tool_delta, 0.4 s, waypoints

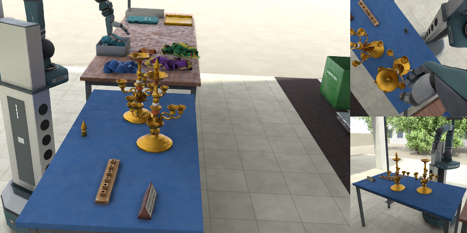R -238 488 2012, 86 50 7, -48 86 -15, 22, tips 15 28 124, 22 65 125, 4 66 125. Base. Camera 931, 2 42 91, 100 -4 0

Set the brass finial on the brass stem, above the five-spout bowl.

R500500500500500500501t500500500m500501500 B500500391
